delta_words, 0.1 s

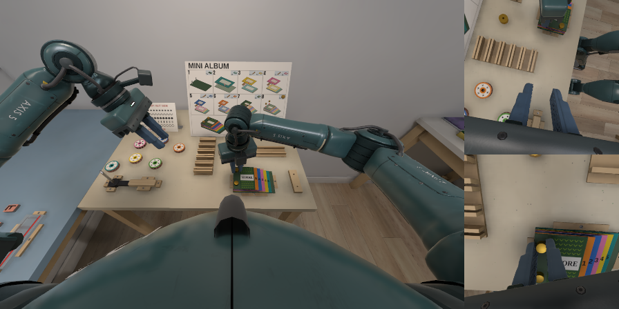R 16 452 316, 0 100 0, 96 0 27, 14. L -191 291 298, 43 90 0, 0 0 -100, 26. Base. Head 0 50. Camera 1294, 0 76 64, 100 0 0

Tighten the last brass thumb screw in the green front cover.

R away 1 cw 28 close 8 L right 0 E501500
